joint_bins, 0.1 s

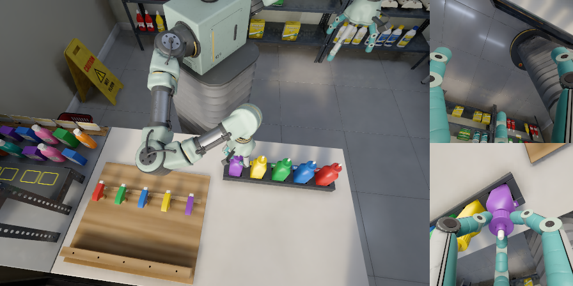R joints 66 51 -59 124 -149 138 38, 408 -252 167, 0 0 -100, -92 39 0, 29, tips 0 -23 145, 19 11 145, -19 12 145. L joints 127 38 -99 98 -104 125 -74, 452 200 415, 0 0 -100, 0 -100 0, 142, tips 0 82 147, 71 -41 147, -71 -41 147. Torso joints 456. Base. Camera 581 -548 879, -34 34 -88, 72 69 -1

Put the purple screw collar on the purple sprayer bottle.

124 127 133 128 121 135 155 25 128 128 128 128 128 128 128 128 128 128 128 128 128 128 128 128 255 128 128 128 128 128 128 128 128 128 128 128 128 128
